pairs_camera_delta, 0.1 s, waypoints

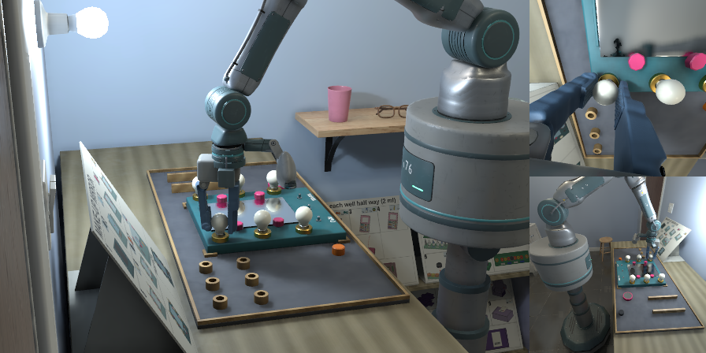R -74 101 1502, -1 94 33, 100 2 -3, 32. Base. Camera 663, 1 -94 -34

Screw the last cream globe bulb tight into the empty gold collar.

position x=-2 y=+3 z=-8 rotation rx=-0.1 ry=+24.0 rz=+8.4 grip=-3 | base forward=+0 left=+0 turn_left=+0.0
